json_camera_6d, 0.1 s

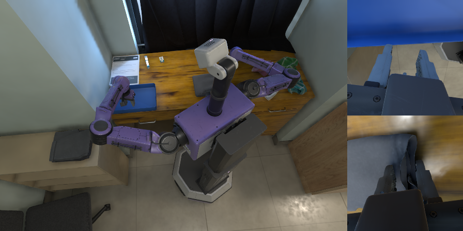R 356 -287 1429, -19 48 86, 98 2 20, 34. L -278 -78 1268, 4 48 88, 98 13 -12, 40. Base. Camera 1179, -4 -47 -88
{"right": {"position": [0.356, -0.287, 1.429], "rotation": [-0.078, -0.878, 0.473, 0.980, 0.021, 0.200], "gripper": 0.034}, "left": {"position": [-0.278, -0.078, 1.268], "rotation": [0.173, -0.870, 0.462, 0.984, 0.133, -0.119], "gripper": 0.040}, "base": [0.000, 0.000, 0.000]}

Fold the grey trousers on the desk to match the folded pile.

{"right": {"position": [0.375, -0.288, 1.429], "rotation": [-0.078, -0.879, 0.471, 0.987, 0.000, 0.163], "gripper": 0.034}, "left": {"position": [-0.279, -0.078, 1.268], "rotation": [0.173, -0.870, 0.462, 0.984, 0.133, -0.119], "gripper": 0.040}, "base": [0.000, 0.000, 0.000]}
